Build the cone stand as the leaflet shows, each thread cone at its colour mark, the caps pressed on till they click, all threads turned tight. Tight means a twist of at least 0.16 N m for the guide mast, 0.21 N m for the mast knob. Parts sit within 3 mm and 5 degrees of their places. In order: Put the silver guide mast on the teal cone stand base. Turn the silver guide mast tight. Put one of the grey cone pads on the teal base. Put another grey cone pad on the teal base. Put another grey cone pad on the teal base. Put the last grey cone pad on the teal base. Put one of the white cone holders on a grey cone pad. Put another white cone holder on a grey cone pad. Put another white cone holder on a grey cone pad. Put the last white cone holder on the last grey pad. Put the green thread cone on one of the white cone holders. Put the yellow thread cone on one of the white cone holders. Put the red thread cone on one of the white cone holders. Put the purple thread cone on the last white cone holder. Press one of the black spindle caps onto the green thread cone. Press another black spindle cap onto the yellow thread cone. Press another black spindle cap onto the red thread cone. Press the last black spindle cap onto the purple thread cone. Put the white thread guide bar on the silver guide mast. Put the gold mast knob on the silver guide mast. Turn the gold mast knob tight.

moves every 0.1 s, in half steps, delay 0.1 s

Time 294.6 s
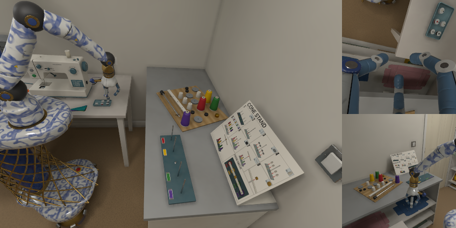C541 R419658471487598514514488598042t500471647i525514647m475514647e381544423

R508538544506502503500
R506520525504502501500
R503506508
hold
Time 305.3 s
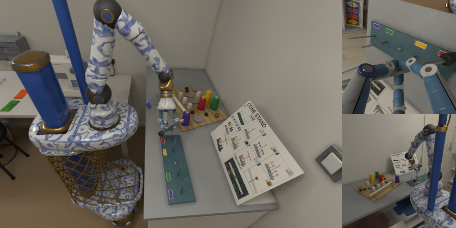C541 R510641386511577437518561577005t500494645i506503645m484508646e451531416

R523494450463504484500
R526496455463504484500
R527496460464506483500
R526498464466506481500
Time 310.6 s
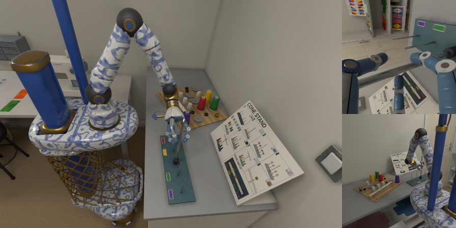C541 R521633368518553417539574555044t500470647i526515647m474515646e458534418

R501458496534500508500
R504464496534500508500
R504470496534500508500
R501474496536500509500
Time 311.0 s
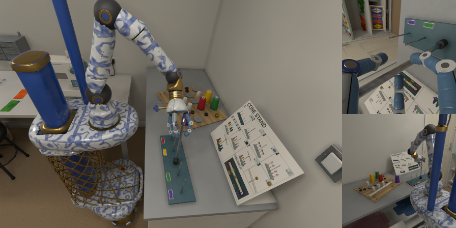C541 R521625368514573433535559572044t500470647i526515647m474515646e447530412

R501478496536500509500
R504482496534500508500
R504486496534500508500
R504490496536500506500
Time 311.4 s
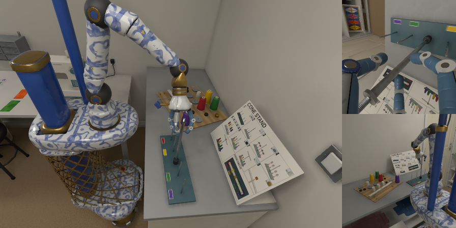C541 R521622368509588454533541585044t500470647i526515647m474515646e444529409

R503494494537500508500
R503498494536500509500
R506498494534500508500
R507498496533498506500
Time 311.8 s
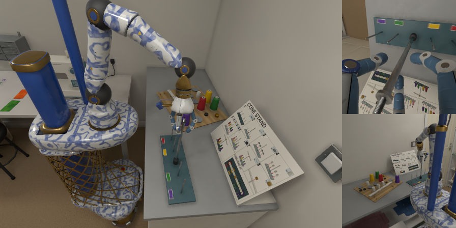C541 R522621368504598479531519593044t500470647i526515647m474515646e448530406

R506500497530498506500
R504500498526500505500
R501500499517500502500
hold
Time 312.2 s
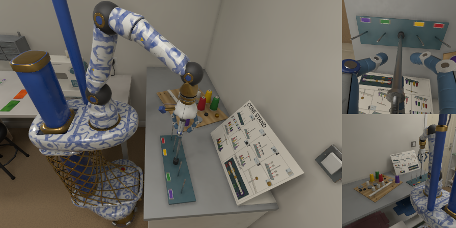C541 R523621368500600499530501595044t500470647i526515647m474515646e453532403

hold
hold
R501500499t500506500i495497500m505497500
Rt500512500i490494500m509494500
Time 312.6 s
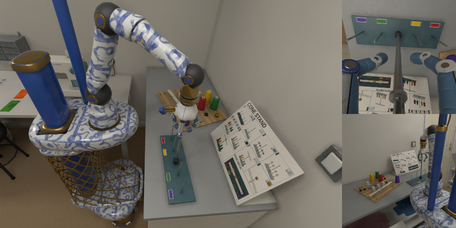C541 R523621368500600500530500595041t500471647i525514647m475515647e454532403

R501502499t500512500i489494500m510494500
R501502499500508500500t500513500i489494500m511494500
R499500499500546500500t500506500i495497500m509495500
R500498500500584500500t500505500i495497500m505497500
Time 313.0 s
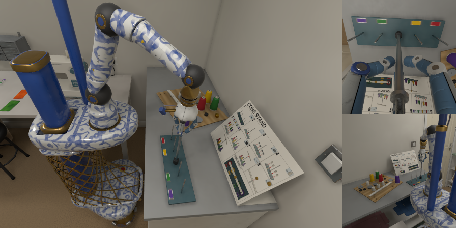C541 R523621367500600500544500590013t500486647i513508647m487507647e454532403

R500498500499602501500t500502499i497498499m502499499
R500500500500608503500t500507496i492495495m506496495
R500500500501608501500t500512493i486492490m513493491
R500500500500608500500t500514492i483491489m515491490
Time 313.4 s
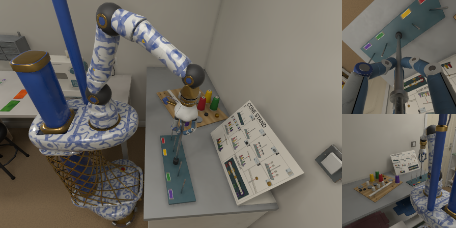C541 R523621367500600500594500534007t500488646i511505646m491506645e455533404

R501498501500608500500i482492489
R501498501500608500500
R501498501500608500500
R501498501500608500500
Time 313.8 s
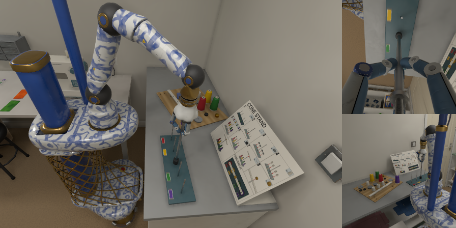C541 R522621367500600500589500455006t500489646i510505645m491506645e455533406

R501498501500608500500
R503498500500608500500
R503498500500606500500
R503498500500608500500
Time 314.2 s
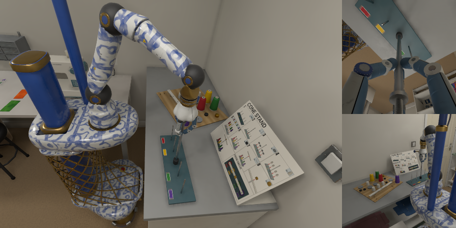C541 R522621367499600500530500405006t500489646i510505645m491506645e457533407

R503498500500608500500i483493490m514490491
R503498500500608500500e506502517
R503498500500608500500
R503498500500606500500
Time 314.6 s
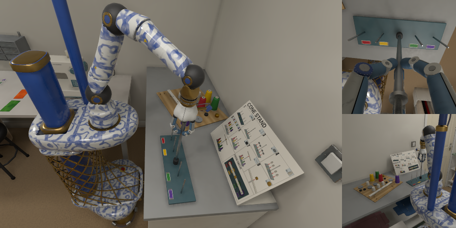C541 R522621367500600500451500413006t500489646i510506645m490506645e458533410

R501498499500606500500
R503498500500608500500
R503498500499608501500
R501498499500608500500
